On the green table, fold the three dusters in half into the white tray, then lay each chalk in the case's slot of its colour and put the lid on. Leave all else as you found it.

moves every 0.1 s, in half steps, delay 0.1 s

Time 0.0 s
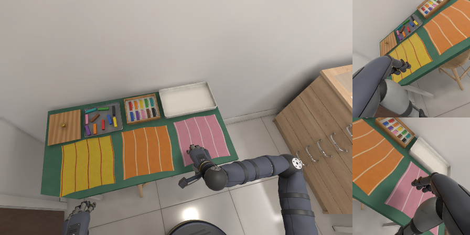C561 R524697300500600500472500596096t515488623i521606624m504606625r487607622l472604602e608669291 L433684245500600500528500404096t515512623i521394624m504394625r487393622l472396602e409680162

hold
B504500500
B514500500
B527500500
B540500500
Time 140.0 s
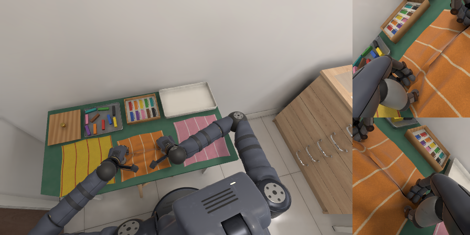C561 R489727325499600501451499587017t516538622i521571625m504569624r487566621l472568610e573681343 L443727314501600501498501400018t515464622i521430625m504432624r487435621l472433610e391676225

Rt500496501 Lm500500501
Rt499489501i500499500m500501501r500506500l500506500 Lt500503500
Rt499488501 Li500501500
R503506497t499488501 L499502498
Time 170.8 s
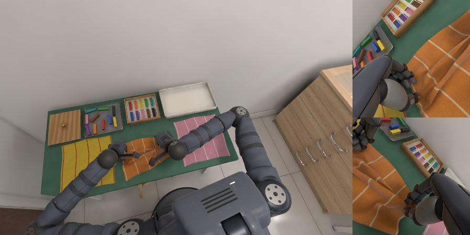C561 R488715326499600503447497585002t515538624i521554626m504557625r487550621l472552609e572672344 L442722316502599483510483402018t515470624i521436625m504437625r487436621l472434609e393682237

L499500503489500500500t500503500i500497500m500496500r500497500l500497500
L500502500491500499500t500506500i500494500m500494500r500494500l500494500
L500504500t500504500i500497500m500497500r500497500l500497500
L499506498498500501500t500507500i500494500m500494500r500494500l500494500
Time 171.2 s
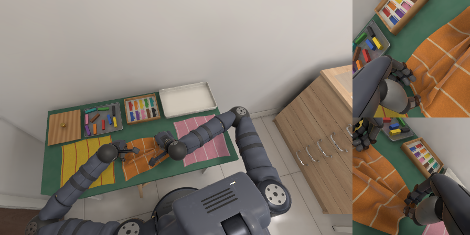C561 R488715326499600503447497585002t515538624i521554626m504557625r487550621l472552609e572672344 L442722316503597476510476404030t515475624i521431625m504430625r487430622l472428609e393683241

L501508496496500501500t500504500i500497500m500497500r500497500l500497500
L501508496496500499500t500506500i500494500m500494500r500494500l501494500
L501508496495500498500t500503500i500497500m500497500r500497500
L501506496494500500500t500506500i500494500m500494500r500494500l500494500
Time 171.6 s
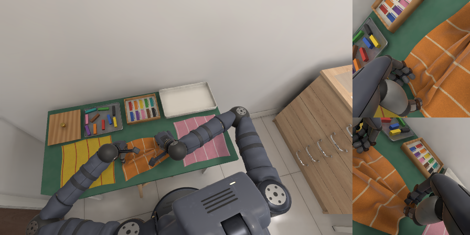C561 R488715326499600503447497585002t515538624i521554626m504557625r487550621l472552609e572672344 L442724315503596473510473404042t515482624i521425625m504425625r487424622l472422610e393683242

L500506494494500500500t500503500i500497500m500496500r500497500l500497500
L501506496497500499500t500506500i500495500m500492500r500495500l500495500
L501504496500500500500i500496500m500491501
L502504493m500491501r500497500
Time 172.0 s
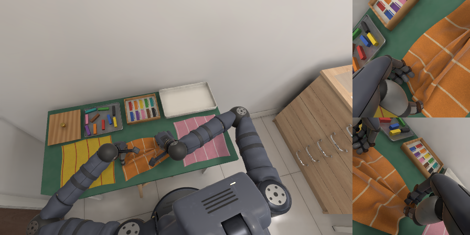C561 R488715326499600503447497585002t515538624i521554626m504557625r487550621l472552609e572672344 L442724314503596471510471405051t515487624i521420625m504422624r487419622l472416610e393683242

L502506493i500497500m500492501
L501506491
L502506489m499495501
L504506486
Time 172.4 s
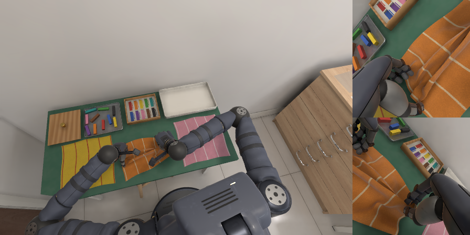C561 R488715326499600503447497585002t515538624i521554626m504557625r487550621l472552609e572672344 L443724312503596472510472405058t515489624i521415625m505416625r487417622l473415610e393683240

L503506484i501502500m499498501
L503508484i501503500m500501501
L505508483i500502500m500504501
L503508484m500506501
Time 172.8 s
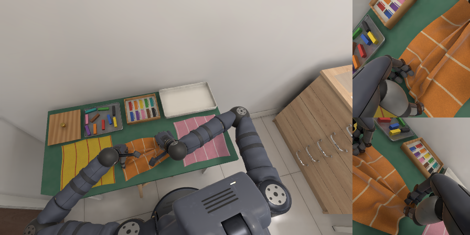C561 R488715326499600503447497585002t515538624i521554626m504557625r487550621l472552609e572672344 L443724310503596473510473404061t515489624i522417625m503409625r487417622l473415610e393682239

L504510486m501508500
Lm501510500
Lm501511500
Lm500509500
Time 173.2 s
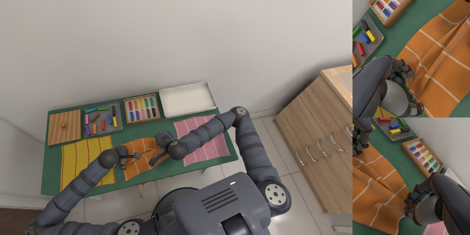C561 R488715326499600503447497585002t515538624i521554626m504557625r487550621l472552609e572672344 L444724309503596473510472404058t515489624i521418625m504414625r487417622l473415610e392682238

Lm500507500
Lm500501500
Lm500497500
Lm500496500
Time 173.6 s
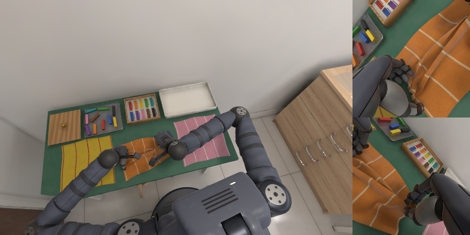C561 R488715326499600503447497585002t515538624i521554626m504557625r487550621l472552609e572672344 L444724308503596472510472405055t515489624i521417625m504421625r487417622l473415610e392682237

hold
hold
L499506496504500501500
L499506496511500502500t500499500r500502500l500502500
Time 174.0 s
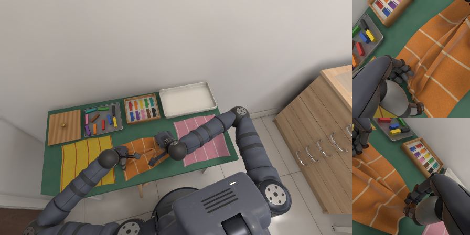C561 R488715326499600503447497585002t515538624i521554626m504557625r487550621l472552609e572672344 L444724309503596473510472404056t515489624i521417625m504418625r487417622l473415610e392682237

L501506496518500502500t501495500i500503500m500501500r500506500l500506500
L501506496522500503500t500497500m500502500r500503500l500502500
L501506496524500502500t500496500m500501500r500504500l500504500
L499506498522500501500t500498500i500503500m500503500r500501500l500500499
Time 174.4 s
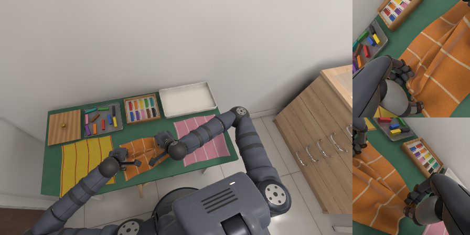C561 R488715326499600503447497585002t515538624i521554626m504557625r487550621l472552609e572672344 L444726308501599487511487401051t515486624i521420625m504420625r487421622l473419610e392679231

L500504500518500502500t500497500i500502500m500501500r500504500l500504500
L501504502513500502500t500499500m500502500r500499500l500499500
hold
L502500499502500499500t500501500
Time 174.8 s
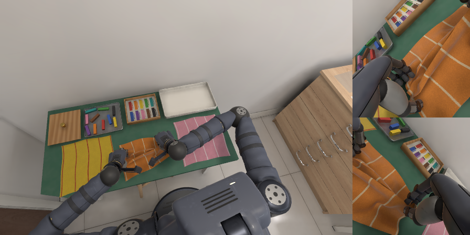C561 R488715326499600503447497585002t515538624i521554626m504557625r487550621l472552609e572672344 L444727309500600499511499401047t515484624i521422625m504422625r487423622l472421609e391676225

hold
L499500498t500498500i500501500r500505500l500505500
Lt500494500i500503500m500501500
L500500500
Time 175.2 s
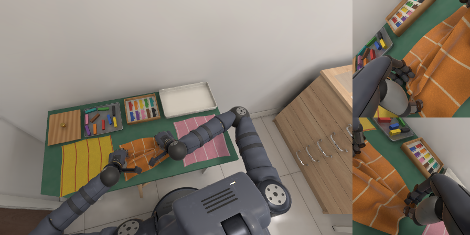C561 R488715326499600503447497585002t515538624i521554626m504557625r487550621l472552609e572672344 L444727309500600500511500401046t515483624i521422625m504422625r487424622l472423609e391676224

Lt500495499i500503500m500502500r500503500l500502500
Lt500496499i500503500m500503500r500503500l500503500
Li500503500r500503500
L501500502t500497500m500502500l500502500
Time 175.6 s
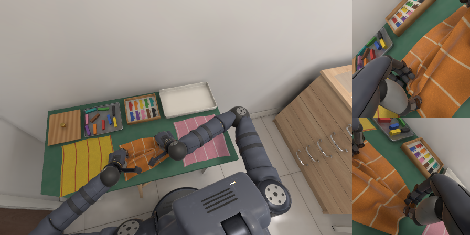C561 R488715326499600503447497585002t515538624i521554626m504557625r487550621l472552609e572672344 L444727309500600500511500401036t515477624i521426625m504425625r487429622l472427609e391676224

Li500502500m500502500r500502500l500502500
Lt500498500i500502500m500502500r500502500l500502500
Lt500498500i500502500m500502500r500502500l500502500
Lt500498500i500502500m500503500r500502500l500502500
Lt500498500i500502500r500502500l500502500
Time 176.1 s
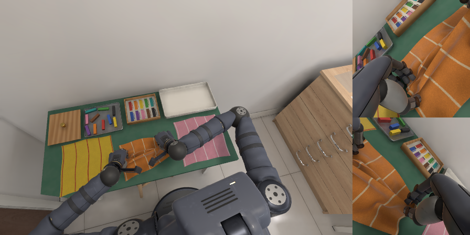C561 R488715326499600503447497585002t515538624i521554626m504557625r487550621l472552609e572672344 L444727309500600500511500401030t515474624i521429625m504428625r487432622l472430609e391676225

Lt500498500i500502500m500502500r500502500l500502500
Lt500497500i500502500m500502500r500502500l500502500
Li500502500m500502500r500502500l500502500
Lt500498500i500502500m500502500r500502500l500502500
Lt500498500i500502500m500503500r500502500l500502500
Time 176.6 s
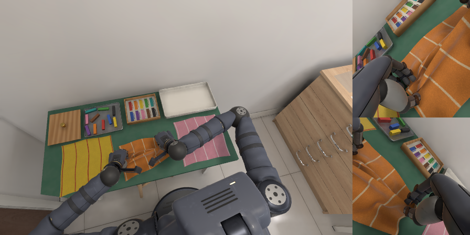C561 R488715326499600503447497585002t515538624i521554626m504557625r487550621l472552609e572672344 L444727309500600500511500401024t515470624i521432625m504431625r487435622l472433609e391676224

L501500502t500498500i500502500r500502500l500502500
Lt500498500i500502500m500502500r500502500l500502500
L500500500t500498500i500502500m500502500r500502500l501502500
Lt500498500i500502500m500502500r500502500l501502500
Lt500498499i500502499m500503499r500502500l500502500
